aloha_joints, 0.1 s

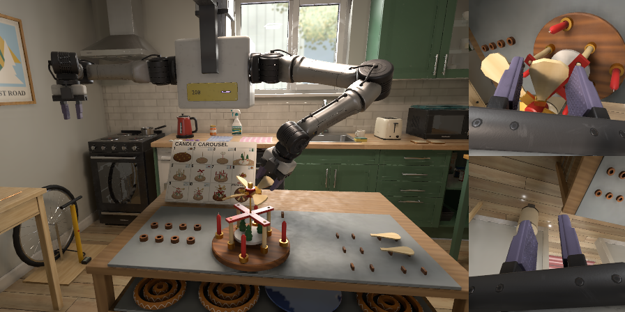R joints 80 91 -78 130 91 -91 10, 340 -430 1287, 1 0 -100, -48 87 0, 28. L joints 74 65 -113 121 96 -51 19, 314 243 1078, -27 -43 -86, 39 77 -50, 52. Torso joints 592. Base. Camera 1160 301 1360, -95 -19 -23, -19 98 -1
[1.298, 1.132, -1.976, 2.120, 1.674, -0.884, 0.324, 0.55, 1.401, 1.589, -1.368, 2.261, 1.594, -1.588, 0.167, 0.30, 0.592, 0.000, 0.000, 0.000]

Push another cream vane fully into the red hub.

[1.307, 1.139, -1.971, 2.121, 1.686, -0.896, 0.316, 0.55, 1.401, 1.588, -1.368, 2.261, 1.594, -1.587, 0.167, 0.30, 0.592, 0.000, 0.000, 0.000]
